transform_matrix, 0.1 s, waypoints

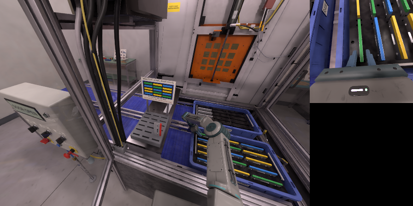R 708 -58 835, -4 -68 -74, -100 6 0, 27. Base. Head 16 35. Camera 8 174 1615, 78 23 -58, 28 -96 0
matrix: -0.041 -0.998 -0.039 0.708 -0.735 0.057 -0.675 -0.058 0.677 0.001 -0.736 0.835; gripper: 0.027
base: 0.000 0.000 0.000
head: 0.280 0.619

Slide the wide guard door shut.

matrix: -0.041 -0.998 -0.040 0.708 -0.732 0.057 -0.679 -0.058 0.680 0.001 -0.733 0.875
base: 0.000 0.000 0.001
head: 0.266 0.618
